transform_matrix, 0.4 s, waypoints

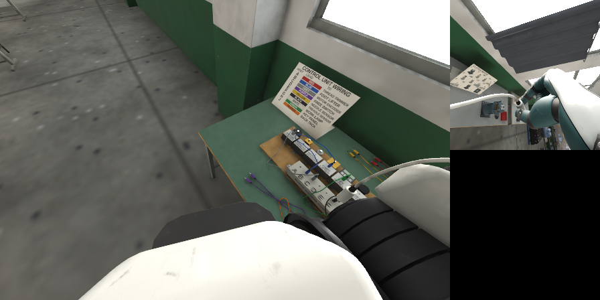R -302 -535 791, -59 -20 -78, -3 -96 27, 2, tips 15 35 125, 16 59 125, 7 45 64, -10 43 57, -22 41 52. Base. Head -12 57. Camera 56 -21 781, 53 -11 -84, -21 -98 0
matrix: 0.803 -0.035 -0.595 -0.302 -0.189 -0.962 -0.199 -0.535 -0.565 0.273 -0.779 0.791; gripper: 0.002; thumb: 0.015 0.035 0.125; index: 0.016 0.059 0.125; middle: 0.007 0.045 0.064; ring: -0.010 0.043 0.057; little: -0.022 0.041 0.052
base: 0.000 0.000 0.000
head: -0.215 1.002

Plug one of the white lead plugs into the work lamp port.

matrix: 0.803 -0.035 -0.595 -0.299 -0.189 -0.962 -0.199 -0.533 -0.565 0.272 -0.779 0.791; gripper: 0.000; thumb: 0.016 0.043 0.123; index: 0.017 0.052 0.123; middle: 0.007 0.044 0.064
base: -0.003 -0.001 0.000
